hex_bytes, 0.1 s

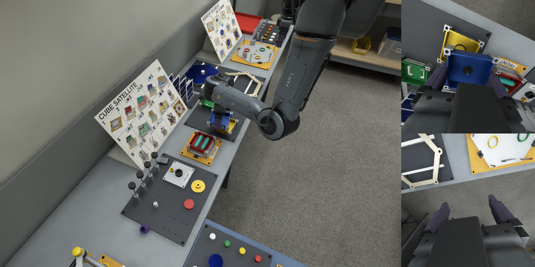R 447 647 1225, 0 100 0, 43 0 90, 94. L 93 781 750, 0 100 0, -26 0 -96, 87. Base. Camera 862, 0 76 65, 100 0 0

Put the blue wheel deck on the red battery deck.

8008008008008008000007858A27FE8197F25C82D1800800800
